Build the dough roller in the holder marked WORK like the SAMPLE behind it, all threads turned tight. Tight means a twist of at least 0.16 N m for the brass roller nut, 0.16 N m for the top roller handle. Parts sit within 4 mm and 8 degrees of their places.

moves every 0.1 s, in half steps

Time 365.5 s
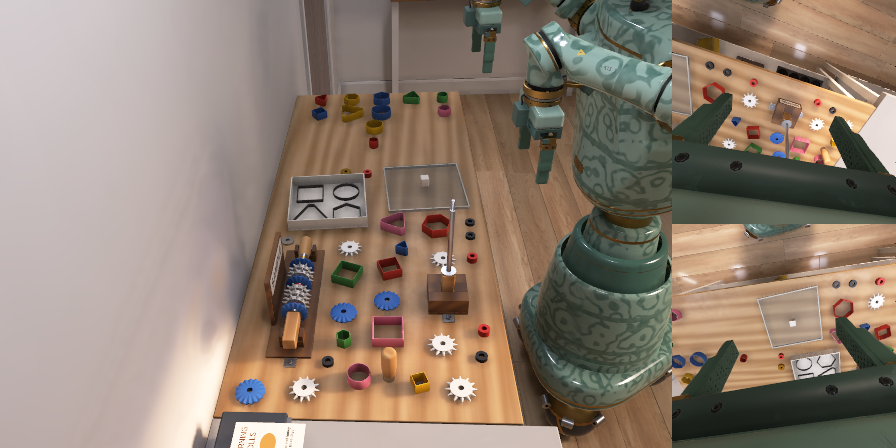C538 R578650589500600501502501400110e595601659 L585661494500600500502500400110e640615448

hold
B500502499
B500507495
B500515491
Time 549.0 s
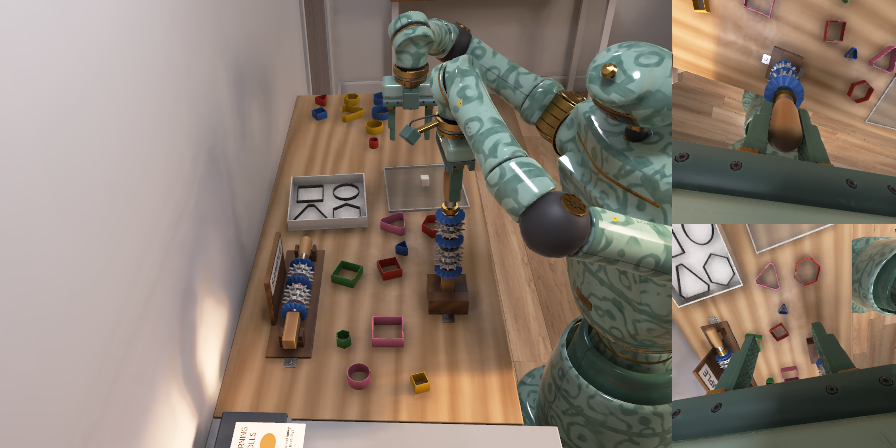C538 R532668537500600500600500493061e563641596 L546667482500600500505500600027e571636419

L500500498500608500500e500498500
L500500498500608500500e500498500
L502500498500610500500e498500500
L502500500500610502500e500498500
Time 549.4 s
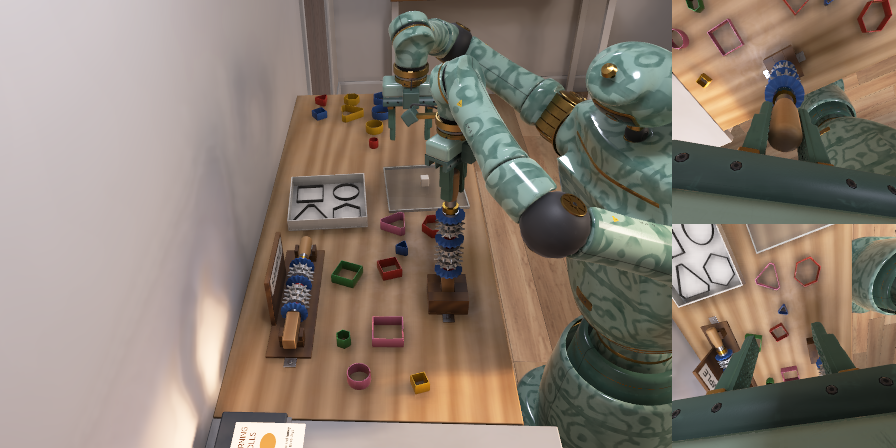C538 R533668537500600500600500493061e563641596 L546667482500600500575499566027e571636419

L500500500500608502500e500498500
L500500500500608500500e500500500
L500500498500600500500
L502500500500564500500e495510505
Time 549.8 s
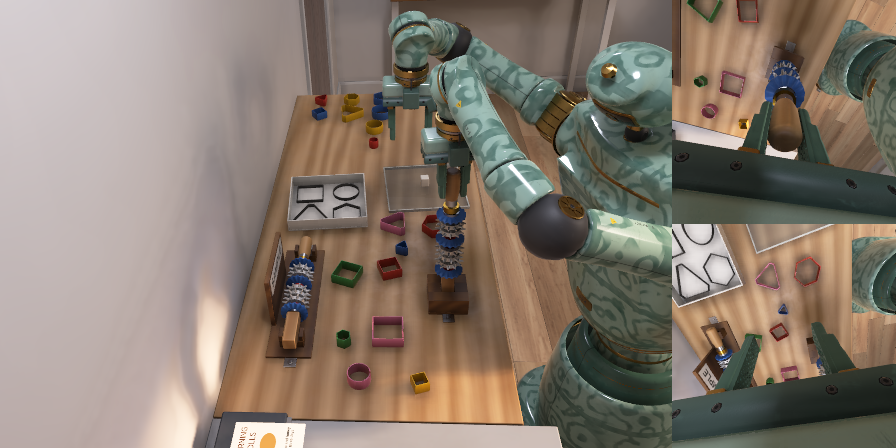C538 R532668537500600500600500493061e563641596 L546667482501600500600499498027e570637419

L502500500500518500511
L502500500500460500500
L502500500498414500500
L502498498498394502500
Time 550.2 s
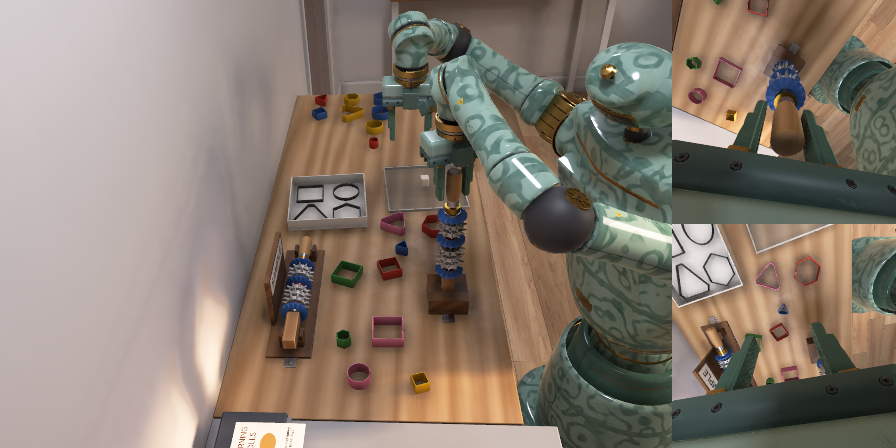C538 R532668537500600501600500493061e562641596 L546667482501600499594500534038e572634419

L502498500500390502500
L500498500500392500500
L500498500500392500500
L500498500498392500500
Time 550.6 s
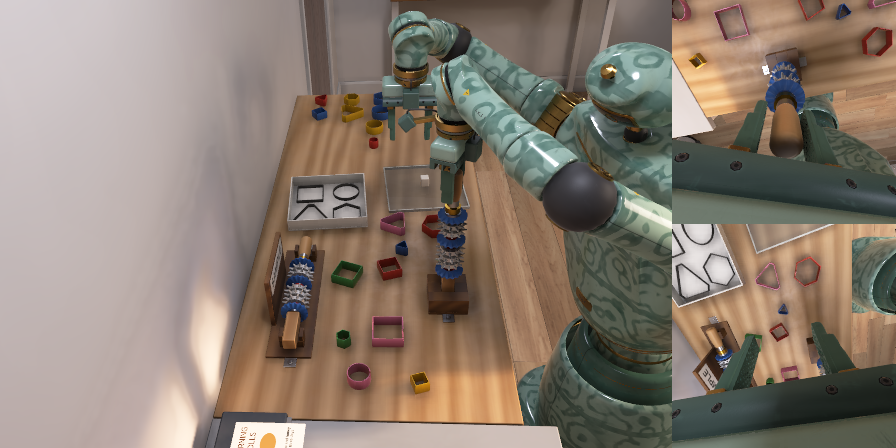C538 R532668537500600501600500493061e562641596 L546667482500600500540500591038e577624419

L502498500498392500500e518474504
L502498500500392500500e506492499
L500500498500392502500
L500500498498392502500
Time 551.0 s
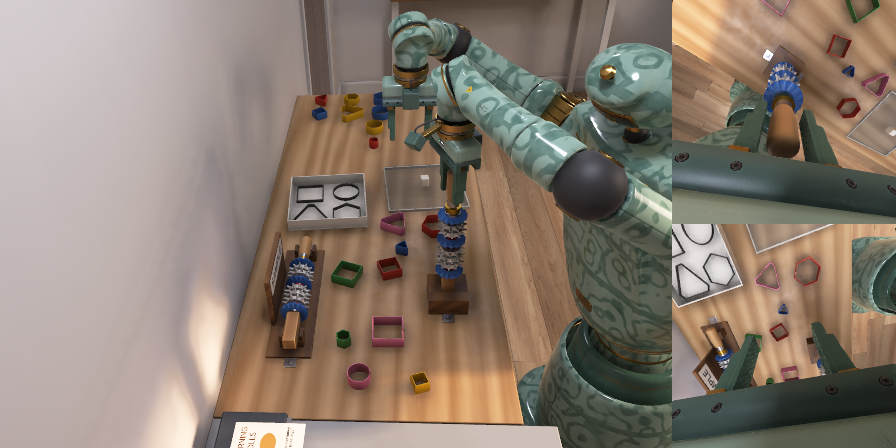C538 R532668537500600501600500493061e562641596 L545667482500600500462500593038e580620419

L502498500498392500500
L502498500500392500500
L500500500498392500500
L502498500498392500500
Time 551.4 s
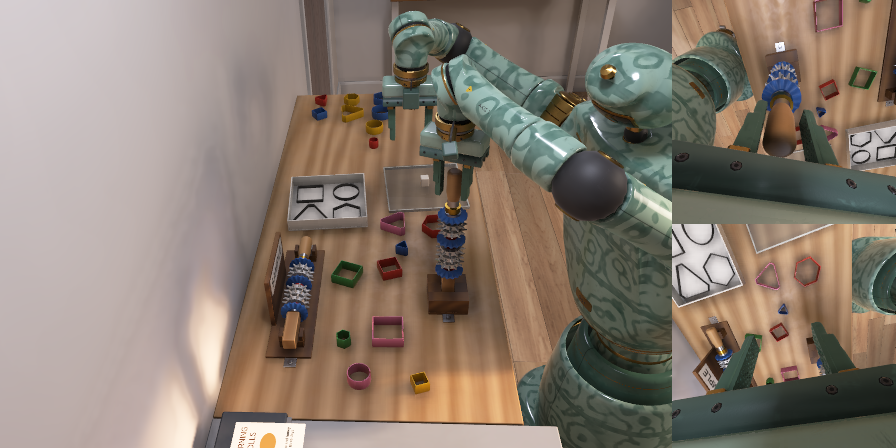C538 R533668537500600501600500493061e562641596 L546667482500600500408501538038e580621419

L502500500498392500500
L502498500500390500500
L502500500500390500500
L502498498498392500500
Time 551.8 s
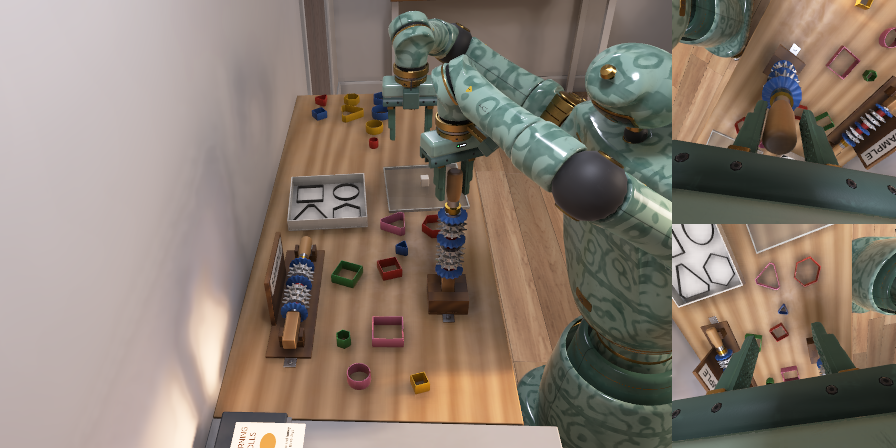C538 R533668537500600501600500493061e562641596 L546667482500600500408500460038e580621419

L500498498498392500500
L500500500500392500500
L502500500500390502500
L502498500498390500500
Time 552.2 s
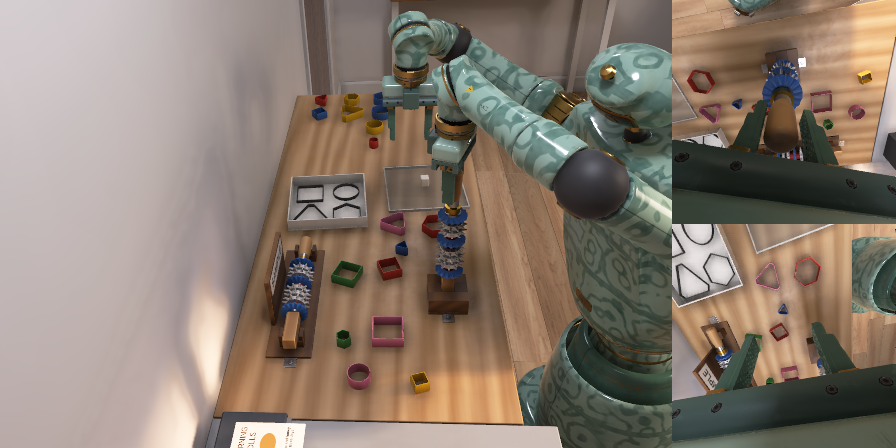C538 R533668537500600501600500493061e562641596 L546667482500600500465500406038e580620419

L502498500498392500500
L500500500498392500500
L502500500500398500500
L502498500500436500500
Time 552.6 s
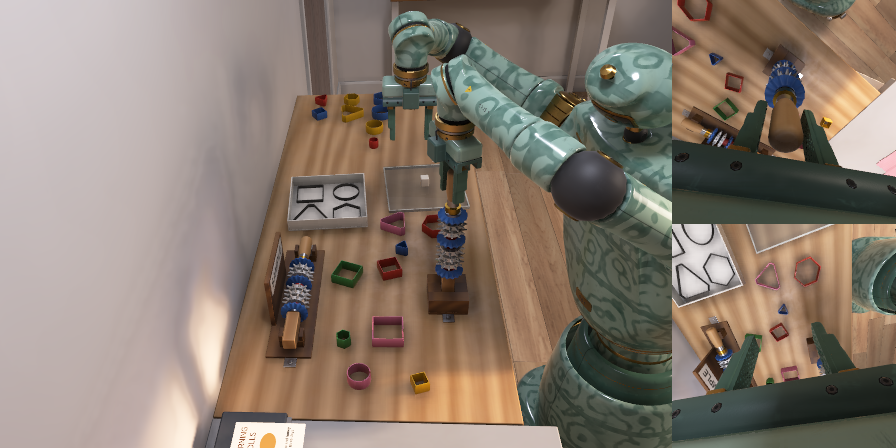C538 R533668537500600500600500493061e562641596 L546667482501600500538500407038e580621419

L502498498500476500500
hold
hold
L502498500500546500485
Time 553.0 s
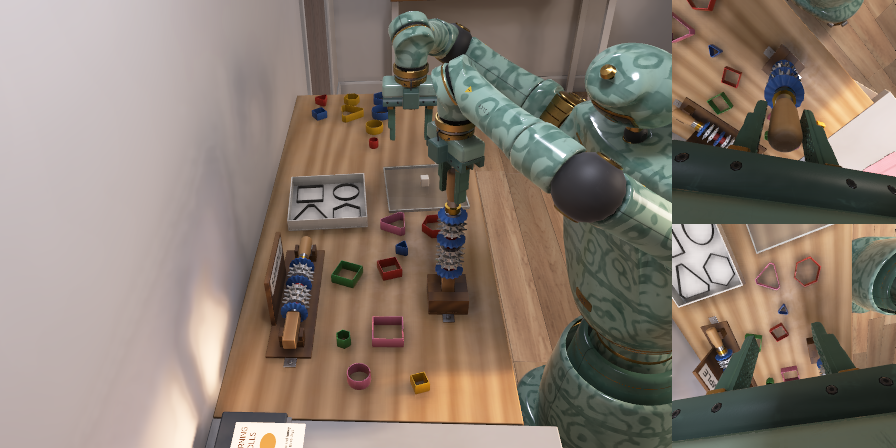C538 R533668537500600500600500493061e562641596 L546667482501600500539500408037e579621419

L502498500502590500500
L500500500502608500500
L500500500502608500493e471548500
L502500500500608500500
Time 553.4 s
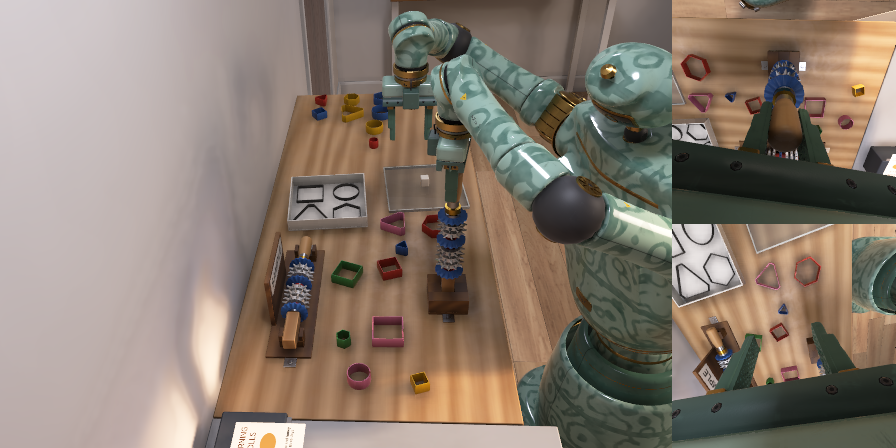C538 R532668537500600500600500493061e562641596 L546667482500600500463500407027e574629418

L502500500500608500504
L502500500502610500500e485532505
L502500500502608500500e496510501
L502500500500608500500e500502500
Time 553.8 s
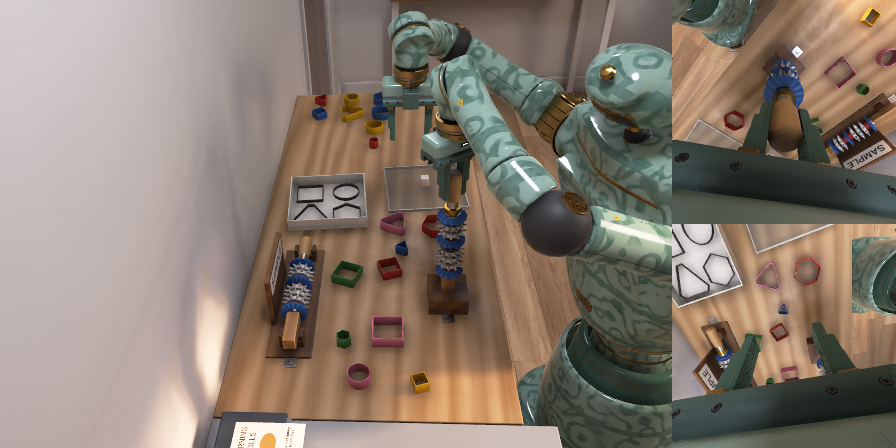C538 R532668537500600501600500493061e562641596 L546667482500600500407500462027e571635419

L502500500500608500500e500502502
L502500500500608500500e502502498
L500500498500608500500e498502500
L500500498500610500500e498502500
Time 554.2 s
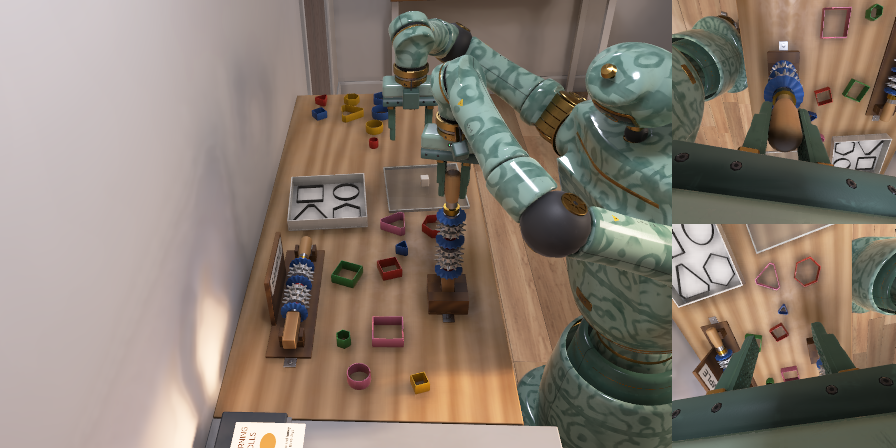C538 R533668537500600500600500493061e562641596 L546667482500600500408500540027e571636419

L500500498500610500500e498500500
L502500500500608500500e498498502
L502500500500608500500e500498500
L502500500500608500500e500498500
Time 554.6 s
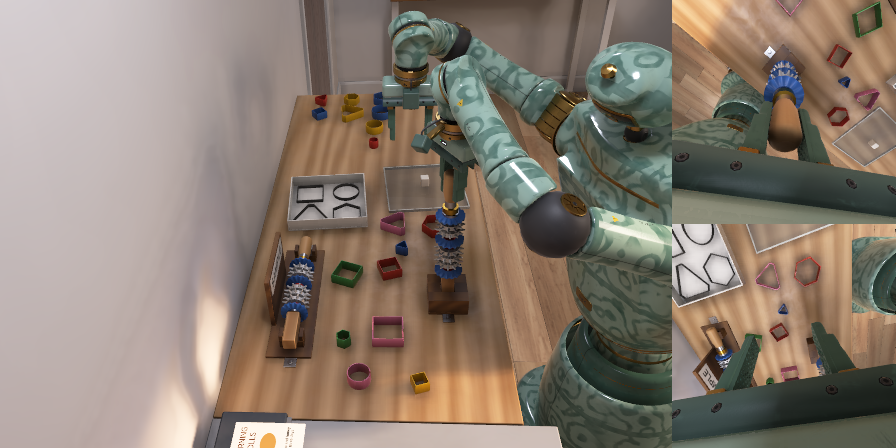C538 R532668537500600500600500493061e563641596 L546667482500600500465500594027e571636419

L500500498500610500500e498498502
L500500498500608500500e500498500
L500500498500608500500e498498500
L502500500500610500500e500498502
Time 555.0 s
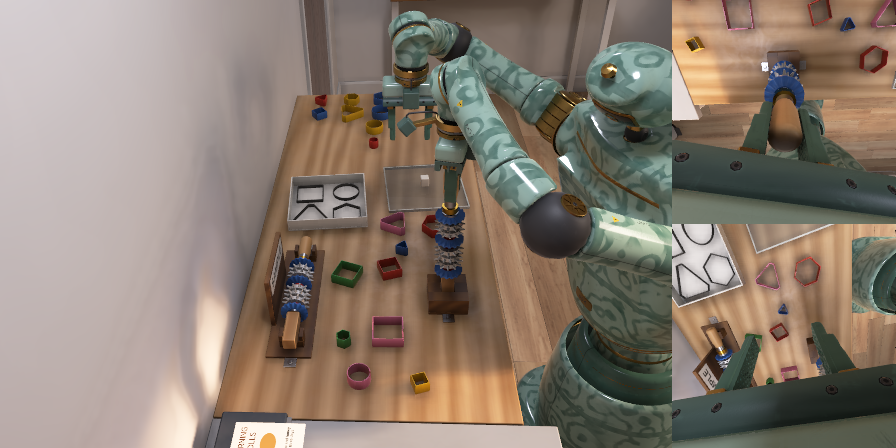C538 R533668537500600500600500493061e563641596 L546667482500600501543499590027e571636419

L502500500500608500500e500498502
L502500500500608500500e500500502
L502500498500610500500e498498502
L500500498500610500500e500498500
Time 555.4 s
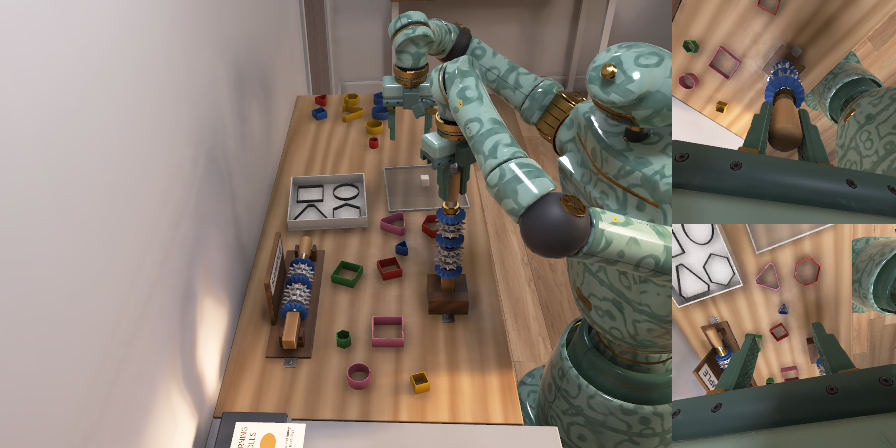C538 R533668537500600500600500493061e562641596 L546667482500600500595500532027e571636419

L500500498500602500500e497504503
L500500500500564500500
L502500500500516502511
L502500500498460502500
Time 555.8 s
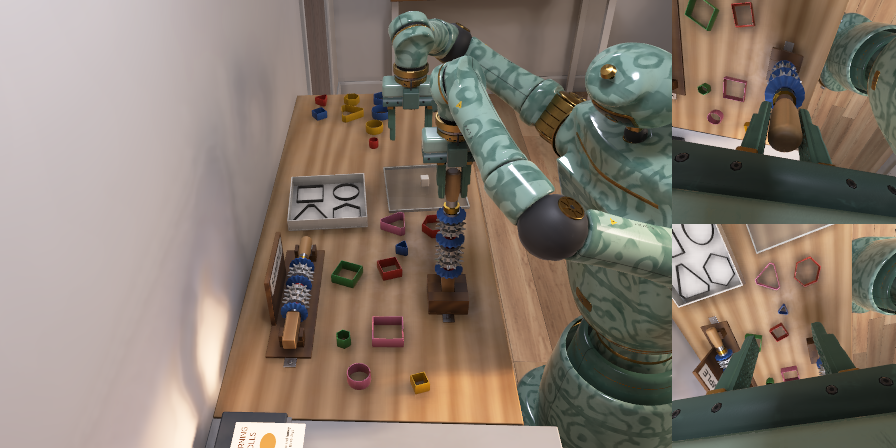C538 R532668537500600501600500493061e562641596 L546667482500600500600500499038e570637419

L502500500498414500500
L502498500500394500500
L500498500500392500500
L500498498498392500500
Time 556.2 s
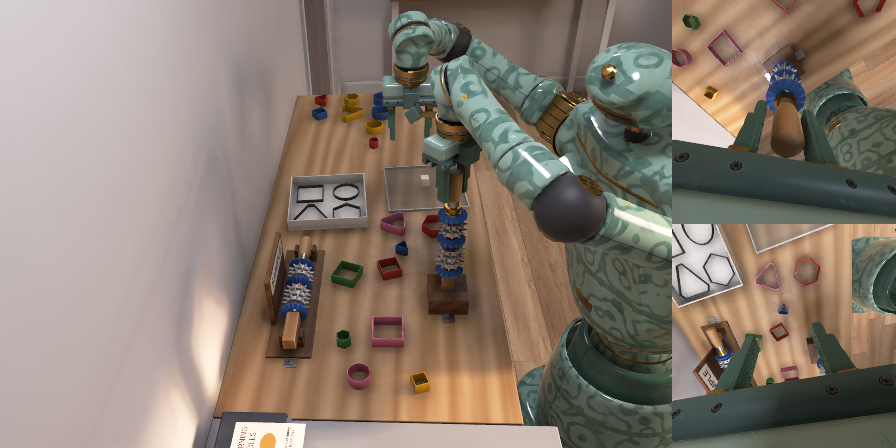C538 R533668537500600501600500493061e562641596 L546667482501600500573500569038e574629418

L500498500498390500500
L502498500500392502500
L502498500500392502500e518474500
L502498498500392500500e506490501
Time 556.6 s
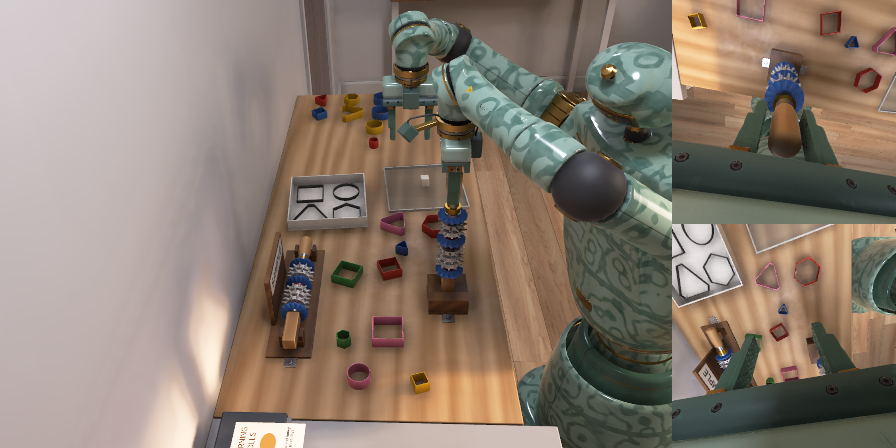C538 R533668537500600501600500493061e562641596 L546667482500600500501500600038e579621419

L500500500498392500500e500502498
L500500500498392500500e498502502
L502500500498392500500e500500500
L502498500500392500500e500500500
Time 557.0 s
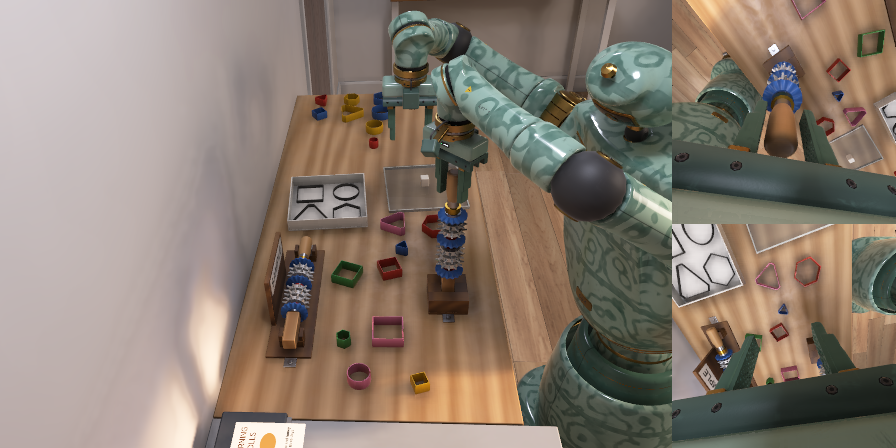C538 R533668537500600500600500493061e563641596 L546667482500600500429501571038e579621419

L502498500500392500500e500500500
L500500500498392500500e500502498
L502500498498392500500e499498504
L502500500498392500500e500500500
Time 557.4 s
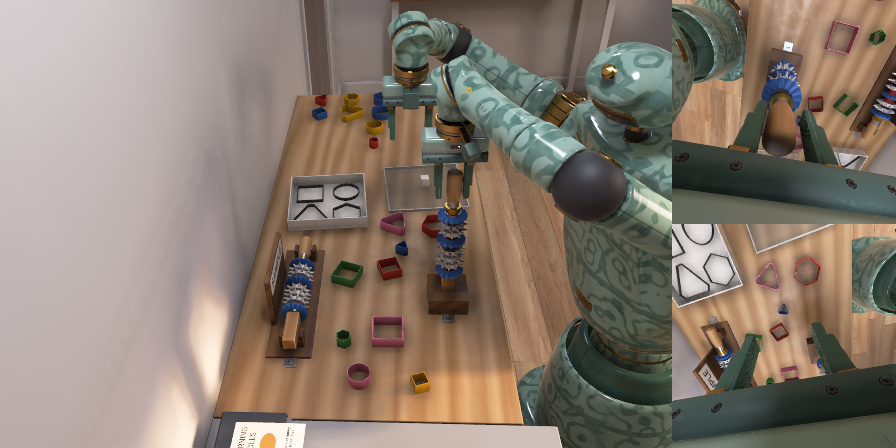C538 R533668537500600500600500493061e562641596 L546667482500600500400500498038e579621419

L502498500498392500500e500502500
L500498500498392500500
L500498500498390502500
L502498500500390502500
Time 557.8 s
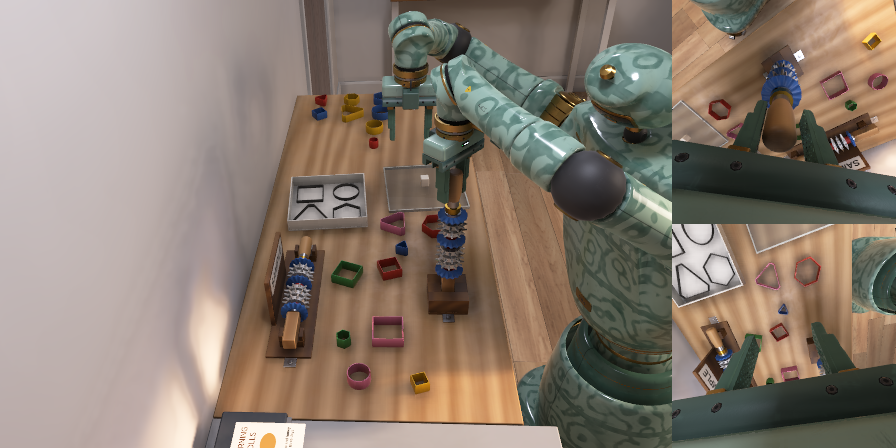C538 R532668537500600501600500493061e562641596 L545667482500600499432500427038e580621420

L504500501500392500500
L502498498500392500500
L500500500498392500500
L500498500498390500500
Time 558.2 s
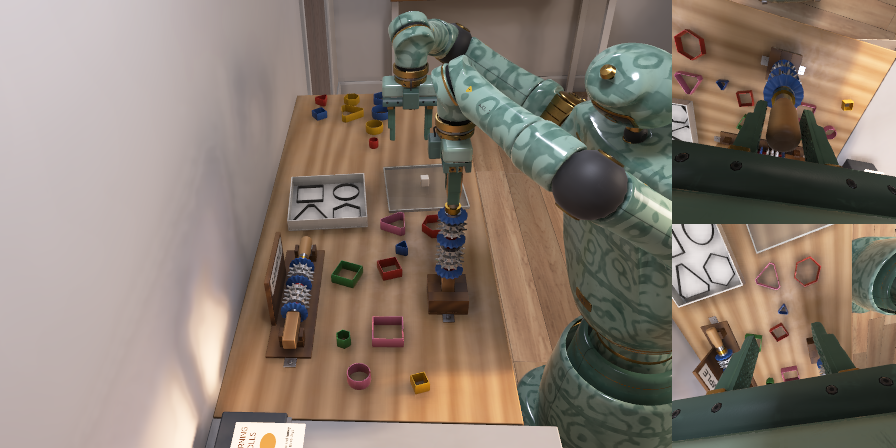C538 R532668537500600501600500493061e562641596 L546667482501600499505499400038e580620419

L502498500500398500500
L502500498500436500500
L502500498500476500500
hold
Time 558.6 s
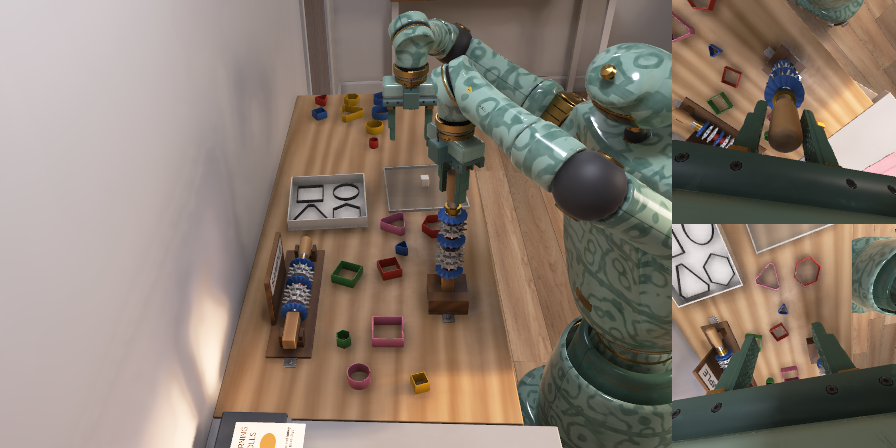C538 R532668537500600501600500493061e562641596 L546667482501600500543500410038e580621419

hold
L500498500500546500485
L502498500500592500500
L502500500502610500500e468550495
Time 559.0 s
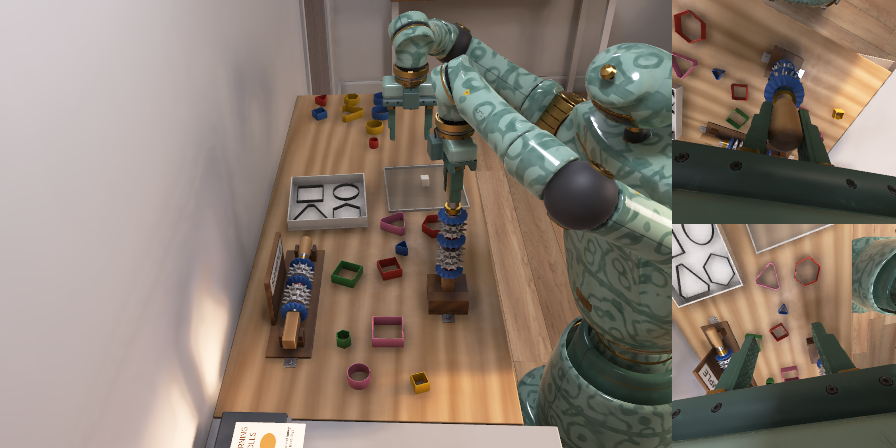C538 R532668537500600500600500493061e562641596 L546667482500600500501500400027e577624419

L502500500502612500493
L502500498502612500500
L502500500500612500504
L502500500500610500500
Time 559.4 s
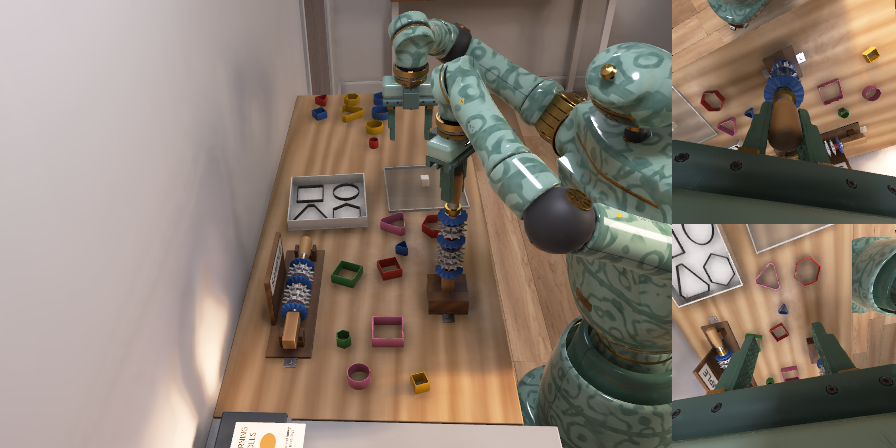C538 R532668537500600500600500493061e562641596 L546667482500600500428500431027e572634419

L502500500500610500500e491518504
L502500500500610500500e498500500
L502500498500610500500e500496500
L500500498500612500500e500498500
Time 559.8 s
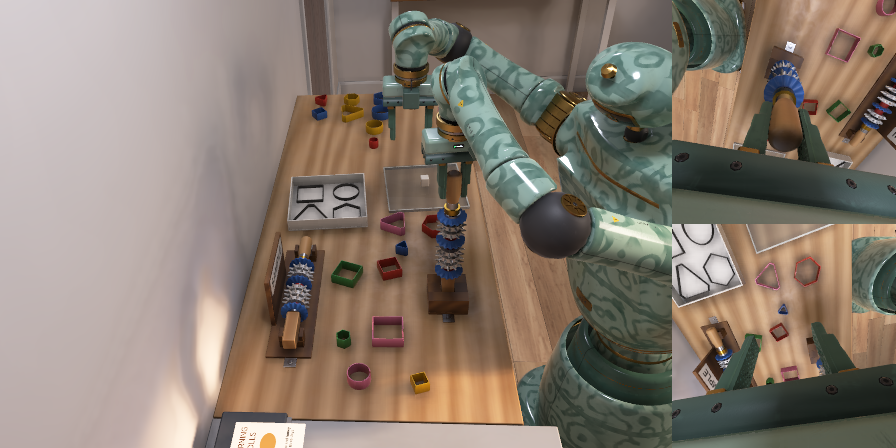C538 R533668537500600500600500493061e562641596 L546667482500600500400500505027e571636419

L500500498500612500500e498496502
L500500500500610500500e500498502
L502500500500610500500e500498502
L502500500500612500500e500498502
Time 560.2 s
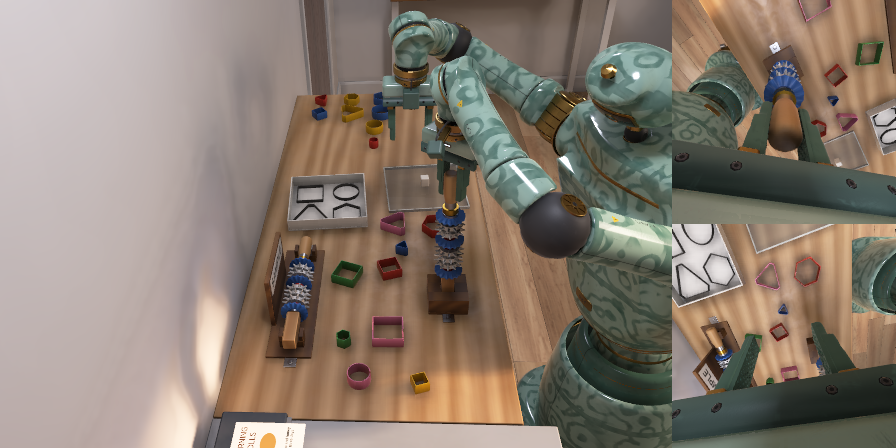C538 R532668537500600500600500493061e562641596 L546667482500600500435500576027e571636419

L502500498500612500500e500498500
L500500498500610500500e498498502
L500500498500610500500e500500500
L502500500500612500500e500498502
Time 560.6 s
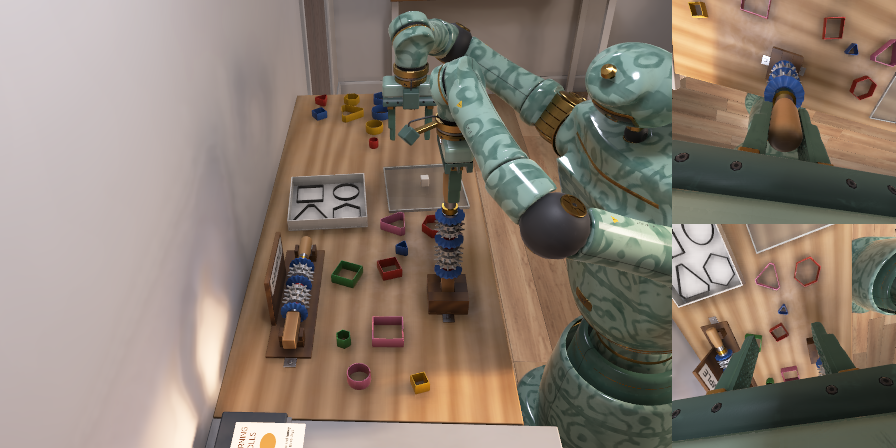C538 R532668537500600500600500493061e562641596 L546667482501600501511499599027e571636419

L502500500500612502500e500498502
L502500500500612502500e500500500
L500500500500612500500e500500500
L500500500500614498500e498500500
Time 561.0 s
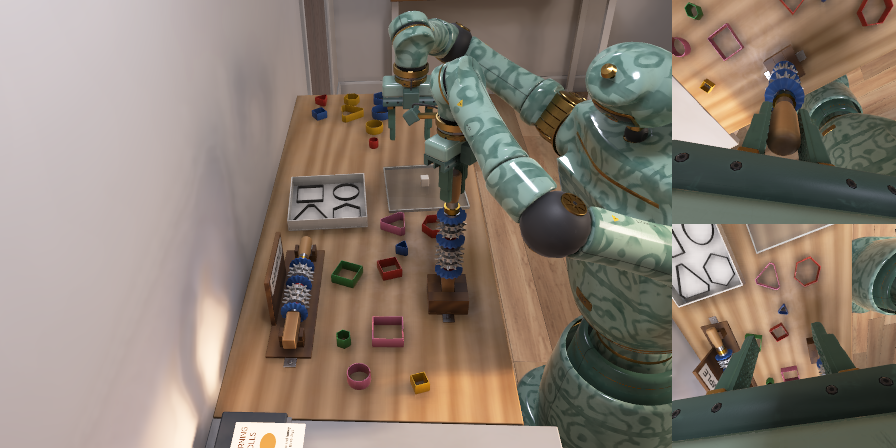C538 R533668537500600500600500493061e562641596 L546667482500600500580500560027e571636419

L502500500502606500500e498500500
L500500498502568500500
L500500498500526500500
hold
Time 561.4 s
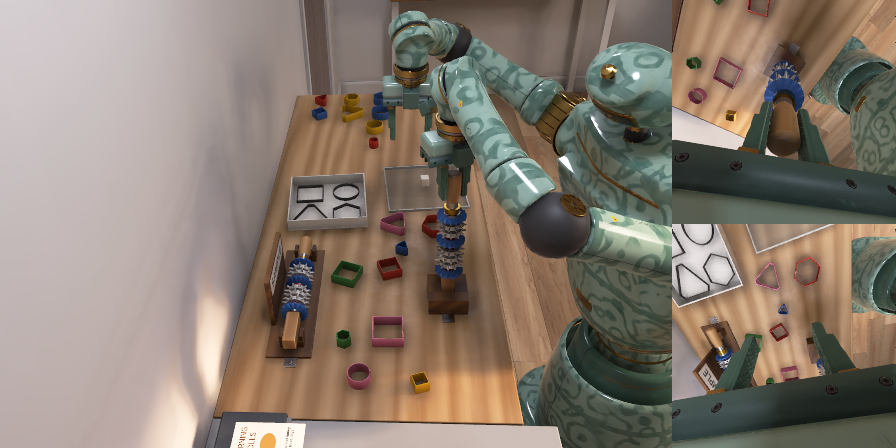C538 R533668537500600500600500493061e562641596 L546668482500600500597500525027e571636419

L500500500500504500500
hold
hold
L500500498500502500533
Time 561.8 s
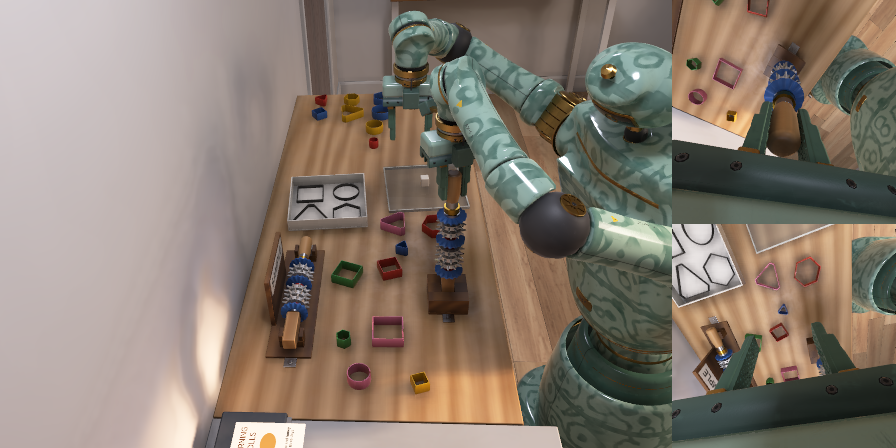C538 R533668537500600500600500493061e562641596 L546668482500600500597500524027e571636419

hold
hold
L502498500
L502498498
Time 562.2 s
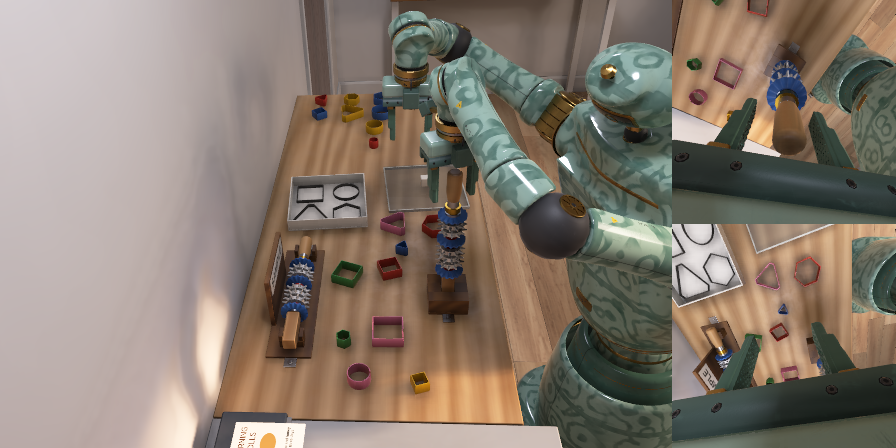C538 R533668537500600500600500493061e562641596 L546668482501600500597500524060e571637419

L505500485
L510502465
L517502442500496500500
L525504428500492500500
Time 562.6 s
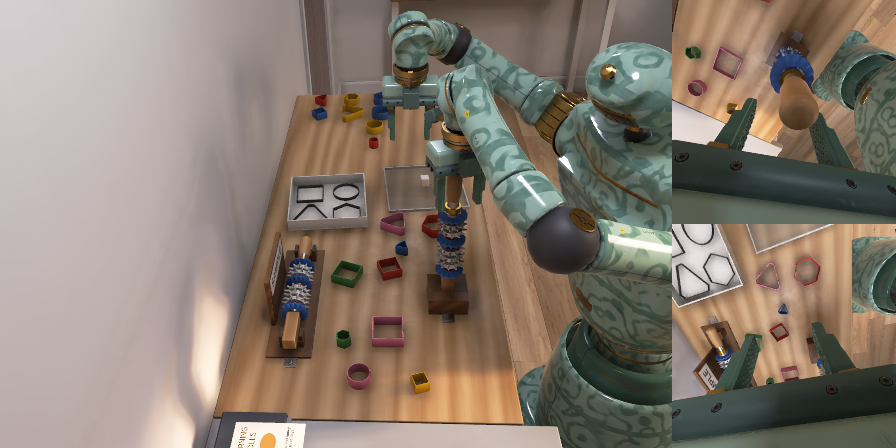C538 R532668537500600500600500493061e562641596 L548668473500600500597500525060e572637412

L533512426500482500500
L538518431500470500500
L541520436498464500500
L543518438498464498500
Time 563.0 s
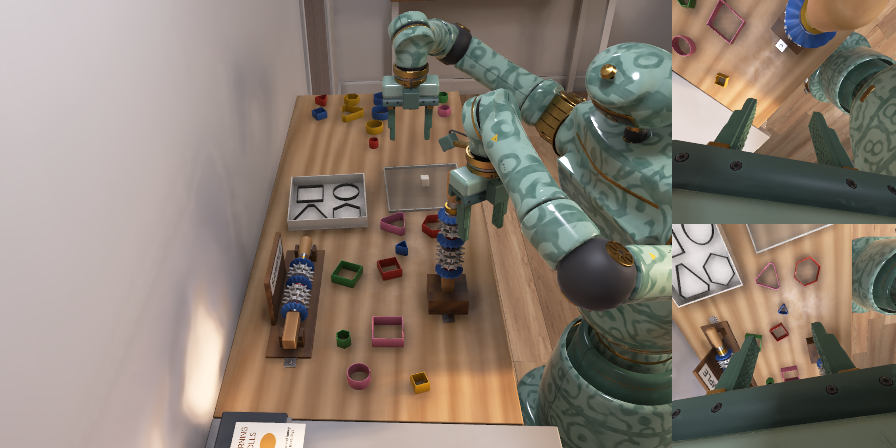C538 R532668537500600500600500493061e562641596 L556672458500600500589500545060e577638395

L543518438498464498500
L541518437498464500500
L541520437498464500500
L540520439500464498500
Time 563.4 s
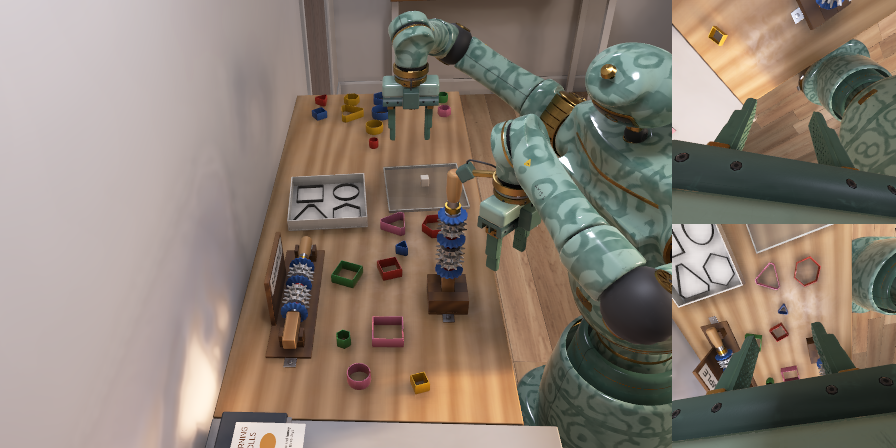C538 R533668537500600500600500493061e562641596 L565677445500600500575500567060e586638381

L538516443500468498500
L534514450498472500500
L527512463498478500500
L518508475500484500500
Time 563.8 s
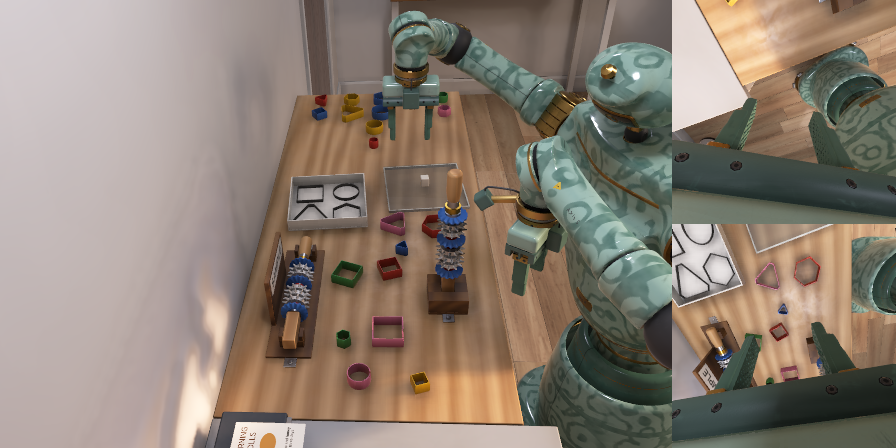C538 R533668537500600500600500493061e562641596 L571680436500600500561500579060e596639371

L509504488
hold
hold
hold
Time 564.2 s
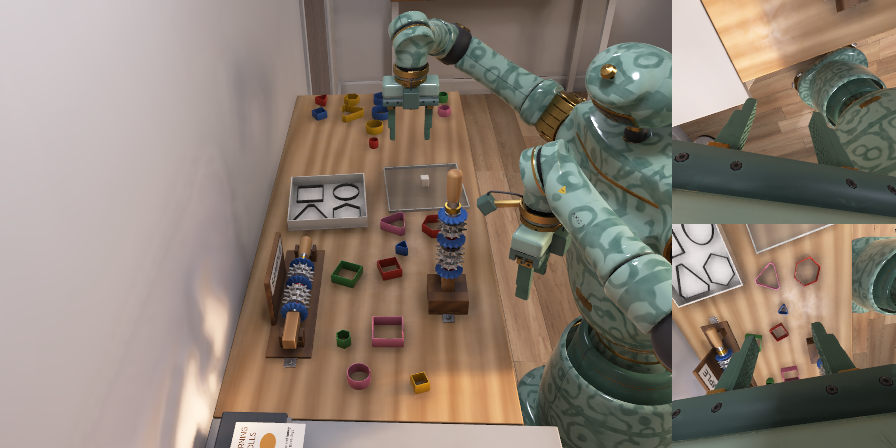C538 R532668537500600500600500493061e562641596 L571680435500600500559500581060e597640369

hold
hold
hold
hold
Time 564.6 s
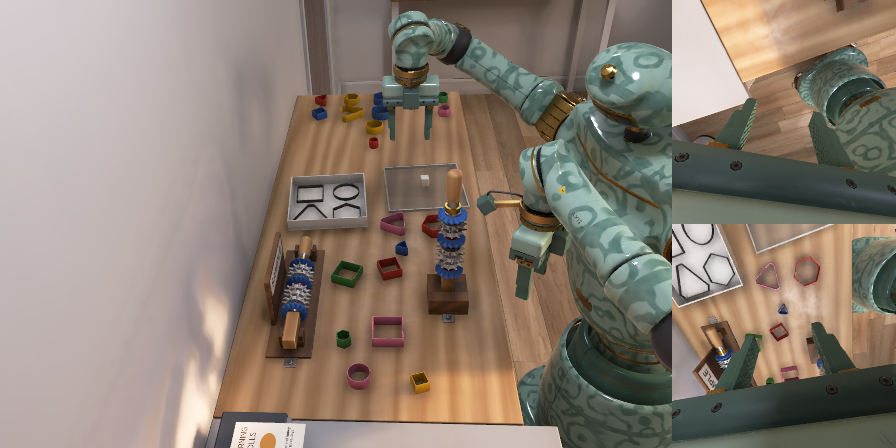C538 R533668537500600501600500493061e562641596 L571680435500600500559500581060e597640369

hold
hold
hold
hold
